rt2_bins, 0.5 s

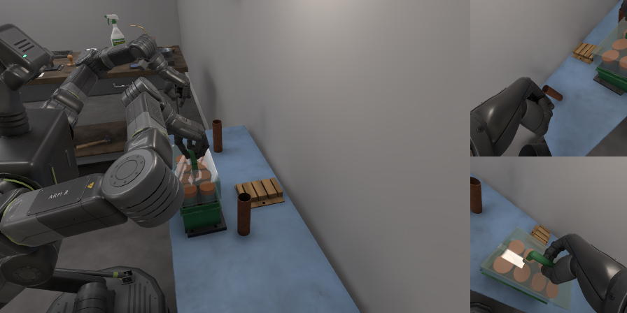R 446 -3 210, 0 1 -100, 100 1 0, 10, tips 16 35 124, 23 60 125, 7 60 125, -10 43 56, -22 41 51. L 446 299 235, 0 0 -100, -97 25 0, 0, tips 21 -44 80, 17 -48 124, 6 -44 74, -10 -40 66, -22 -39 60. Base. Camera 398 -667 659, 21 79 -57, 97 -26 0

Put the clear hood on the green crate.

0 128 128 114 128 128 128 255 128 128 128 128 128 128 128 128 128 128 128 128 128 128 128 128 128 128 128 128 128 255 128 128 128 128 128 128 128 128 128 128 128 128 128 128 128 128 128 128
